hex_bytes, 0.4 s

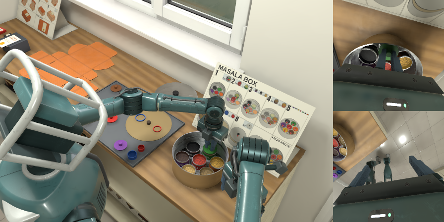R 184 745 439, 0 100 0, 43 0 -90, 110. L 170 972 825, 0 100 0, 74 0 -67, 15. Base. Camera 1035, 0 69 73, 100 0 0

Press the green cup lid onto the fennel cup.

8008008008008008000007FF80790E800800800FFF800800800
